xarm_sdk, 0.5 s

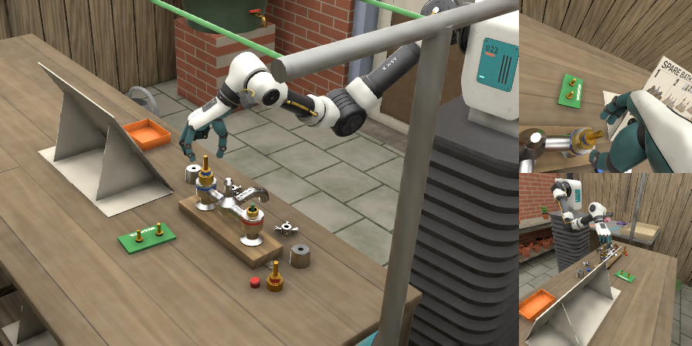R 567 -440 175, 0 0 -100, 82 -57 0, 49, tips 15 14 124, 23 78 125, 6 79 125, -10 40 66, -21 39 60. Base. Camera 1471 617 949, -62 -60 -51, -71 71 2
arm.set_servo_cartesian([567.1, -440.5, 175.4, -179.8, 0.1, 55.1])
arm.set_gripper_position(435)
arm.move_thumb(14.9, 14.4, 124.4)
arm.move_index(23.3, 78.5, 125.4)
arm.move_middle(6.2, 78.6, 125.5)
arm.move_ring(-10.2, 40.5, 65.9)
arm.move_little(-21.5, 39.0, 59.7)
base.move(0.0, 0.0, 0.0)

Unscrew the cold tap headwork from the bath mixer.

arm.set_servo_cartesian([567.0, -441.4, 119.1, -179.8, 0.0, 55.1])
arm.move_thumb(15.4, 14.4, 124.0)
arm.move_index(23.3, 78.7, 125.4)
arm.move_middle(6.1, 78.9, 124.7)
arm.move_little(-21.5, 39.3, 59.0)
base.move(0.1, -0.1, 0.0)
